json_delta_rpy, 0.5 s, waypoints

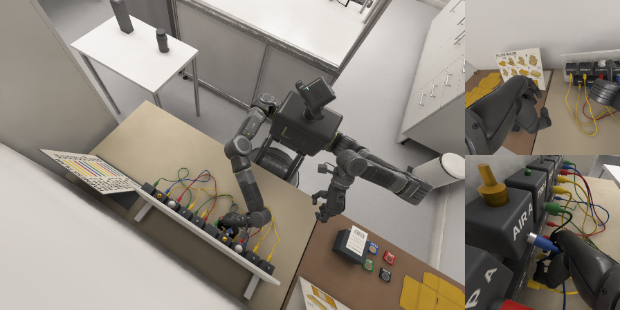R 682 -62 43, 51 6 -86, -5 -99 -10, 12, tips 18 28 105, 17 67 107, 6 43 73, -10 41 63, -21 39 59. L 470 177 321, 16 -22 -96, -82 -57 -1, 12, tips 17 -28 106, 17 -66 108, 7 -44 74, -10 -40 66, -21 -39 59. Base. Camera 814 -55 1105, -42 -16 -89, -52 85 9

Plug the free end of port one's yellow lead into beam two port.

{"right": {"position": {"x": -75.1, "y": -1.3, "z": 57.2}, "rotation": {"roll": 0.0, "pitch": 0.4, "yaw": 0.0}, "grip": 0.14, "thumb": {"thumb_x": -1.3, "thumb_y": -1.5, "thumb_z": 1.6}, "index": {"index_x": -0.2, "index_y": -0.9, "index_z": 0.1}, "middle": {"middle_x": 0.0, "middle_y": 0.2, "middle_z": 0.2}, "ring": {"ring_x": 0.0, "ring_y": 0.0, "ring_z": 1.9}, "little": {"little_x": 0.4, "little_y": 0.1, "little_z": 0.1}}, "left": {"position": {"x": -0.1, "y": -0.3, "z": 0.1}, "thumb": {"thumb_x": 0.1, "thumb_y": 0.1, "thumb_z": 0.0}, "index": {"index_x": -0.4, "index_y": -0.4, "index_z": -0.2}, "middle": {"middle_x": 0.0, "middle_y": -0.1, "middle_z": 0.2}, "ring": {"ring_x": 0.0, "ring_y": 0.0, "ring_z": 0.2}, "little": {"little_x": 0.3, "little_y": 0.1, "little_z": -0.3}}, "base": {"forward": -0.3, "left": -0.1, "turn_left": 0.0}}
